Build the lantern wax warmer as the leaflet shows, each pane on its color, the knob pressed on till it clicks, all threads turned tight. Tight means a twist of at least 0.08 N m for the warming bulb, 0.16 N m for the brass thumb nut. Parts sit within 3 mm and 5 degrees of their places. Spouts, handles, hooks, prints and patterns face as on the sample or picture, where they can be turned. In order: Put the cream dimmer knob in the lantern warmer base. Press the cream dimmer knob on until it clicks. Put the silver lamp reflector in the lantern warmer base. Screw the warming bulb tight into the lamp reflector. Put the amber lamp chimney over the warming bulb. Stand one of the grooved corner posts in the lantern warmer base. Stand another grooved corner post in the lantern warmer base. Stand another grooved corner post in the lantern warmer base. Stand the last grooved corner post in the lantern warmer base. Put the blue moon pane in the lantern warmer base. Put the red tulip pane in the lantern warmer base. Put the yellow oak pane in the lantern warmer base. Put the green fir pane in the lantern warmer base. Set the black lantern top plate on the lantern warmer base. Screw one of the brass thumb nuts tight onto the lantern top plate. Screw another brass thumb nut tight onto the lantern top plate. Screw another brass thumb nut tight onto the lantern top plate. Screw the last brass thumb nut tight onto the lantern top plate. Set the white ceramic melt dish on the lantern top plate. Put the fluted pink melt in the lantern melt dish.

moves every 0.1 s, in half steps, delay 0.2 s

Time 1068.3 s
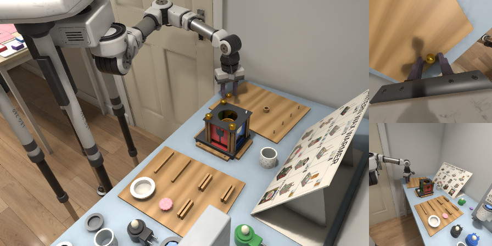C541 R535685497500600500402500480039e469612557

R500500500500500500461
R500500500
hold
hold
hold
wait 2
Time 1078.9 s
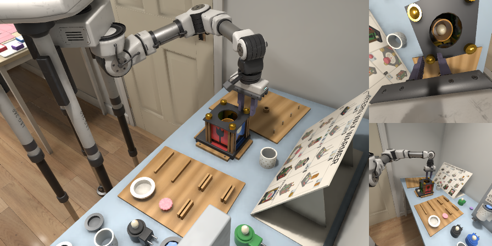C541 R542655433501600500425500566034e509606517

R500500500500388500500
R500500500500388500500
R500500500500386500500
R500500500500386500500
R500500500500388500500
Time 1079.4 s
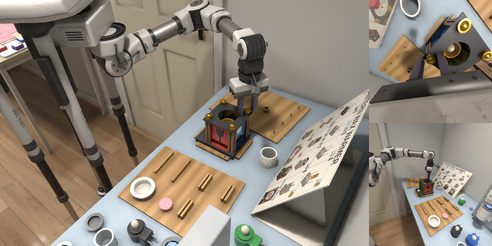C541 R542655433500600500407500464034e508602517

R500500500498388501500
R500500500500388500500
R500500500500388500500
R500500500500388500500e493478498
R500500500500388500500
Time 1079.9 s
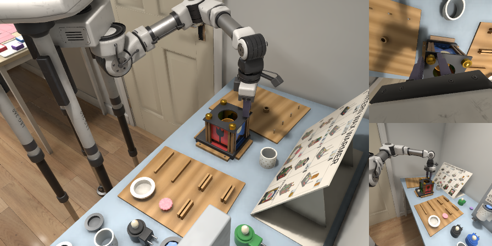C541 R542655433500600500479500402034e507596517

R500500500500388500500
R500498500500388500500e500500500
R498500501500396500500
R500502500498432501500e502508503
R500500500500472500500
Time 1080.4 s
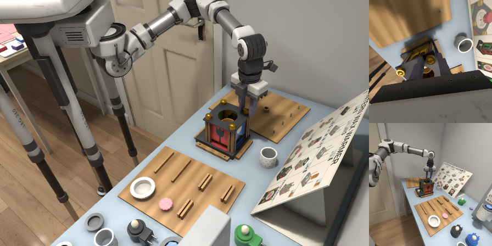C541 R542655433501600500570500429034e505591516

R500500500
R500500500500500500467
hold
hold
hold
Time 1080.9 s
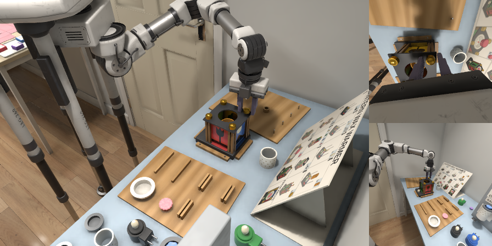C541 R542655433500600500588500453034e505592516

hold
hold
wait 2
R500500500500544500500
R500500500500588500500
R500500500500610500500
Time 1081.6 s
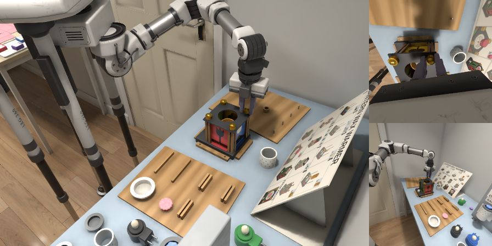C541 R542655433500600500588500452022e505592516

R500500500500612497500
R500500500499612498500
R500500500500612500500
R498500501500612500500
R498500501500614500500
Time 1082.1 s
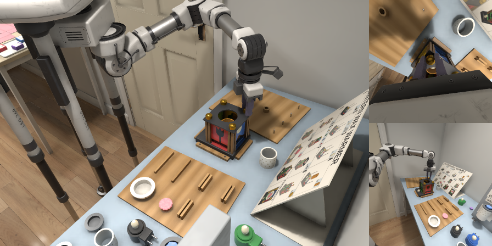C541 R542655433501600500510500401022e507597517

R498500501500614500500
R500500503500612500500
R500500503502612499500
R500498503502612499500e504522499
R500498503502612499500
